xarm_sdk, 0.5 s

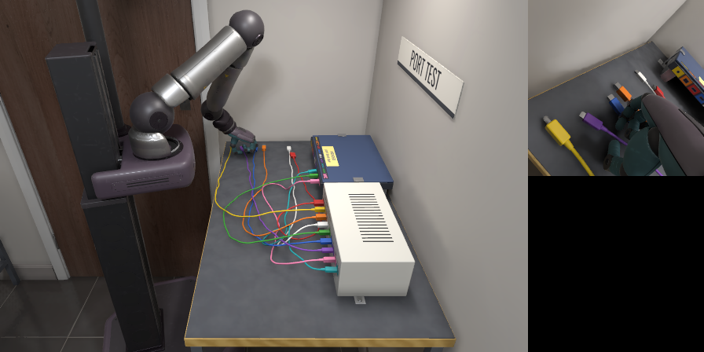R 364 275 -4, 0 0 -100, 100 2 0, 7, tips 17 31 106, 18 63 108, 6 43 74, -10 40 66, -21 39 60. Base. Camera 104 -1018 710, 21 82 -52, 97 -26 -1
arm.set_servo_cartesian([364.1, 275.4, -3.5, 179.8, -0.1, 91.1])
arm.set_gripper_position(60)
arm.move_thumb(17.4, 31.2, 106.0)
arm.move_index(18.2, 62.7, 107.6)
arm.move_middle(5.8, 43.3, 73.8)
arm.move_ring(-10.0, 39.8, 66.1)
arm.move_little(-21.5, 39.1, 59.6)
base.move(0.0, 0.0, 0.0)

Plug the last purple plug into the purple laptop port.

arm.set_servo_cartesian([363.4, 293.6, -5.7, 179.9, -0.1, 91.2])
arm.set_gripper_position(61)
arm.move_thumb(17.4, 31.0, 106.0)
arm.move_index(17.2, 62.5, 108.2)
arm.move_middle(5.7, 43.5, 74.1)
arm.move_ring(-10.0, 39.9, 65.5)
arm.move_little(-21.3, 39.3, 59.6)
base.move(0.2, -0.1, 0.0)
